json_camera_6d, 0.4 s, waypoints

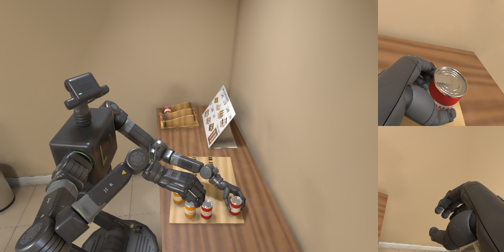R 17 232 813, 40 81 43, 89 -23 -40, 24, tips 16 27 124, 21 67 125, 4 66 125, -13 67 121, -28 69 109. L 228 395 1233, 14 90 -41, -99 9 -15, 45, tips 16 -15 124, 21 -74 125, 4 -76 125, -12 -76 121, -28 -71 109. Base. Camera 1843, 1 -83 -56
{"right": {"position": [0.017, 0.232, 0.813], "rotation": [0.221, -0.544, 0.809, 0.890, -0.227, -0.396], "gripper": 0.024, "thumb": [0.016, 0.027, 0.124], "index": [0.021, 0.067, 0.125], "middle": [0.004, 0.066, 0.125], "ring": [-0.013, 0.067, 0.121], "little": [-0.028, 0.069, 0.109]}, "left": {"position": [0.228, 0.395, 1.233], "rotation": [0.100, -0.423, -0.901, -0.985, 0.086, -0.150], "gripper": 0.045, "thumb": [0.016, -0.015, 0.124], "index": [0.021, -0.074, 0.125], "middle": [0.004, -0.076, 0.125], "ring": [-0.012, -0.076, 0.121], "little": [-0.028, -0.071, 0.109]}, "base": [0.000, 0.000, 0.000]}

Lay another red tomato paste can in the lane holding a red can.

{"right": {"position": [0.017, 0.232, 0.813], "rotation": [0.221, -0.544, 0.810, 0.890, -0.227, -0.396], "gripper": 0.024, "thumb": [0.015, 0.027, 0.124], "index": [0.021, 0.067, 0.125], "middle": [0.004, 0.066, 0.125], "ring": [-0.013, 0.067, 0.121], "little": [-0.028, 0.068, 0.109]}, "left": {"position": [0.227, 0.395, 1.235], "rotation": [0.101, -0.423, -0.901, -0.985, 0.085, -0.150], "gripper": 0.030, "thumb": [0.015, -0.035, 0.120], "index": [0.020, -0.064, 0.123], "middle": [0.004, -0.067, 0.123], "ring": [-0.012, -0.073, 0.121], "little": [-0.028, -0.071, 0.109]}, "base": [0.000, 0.000, 0.000]}
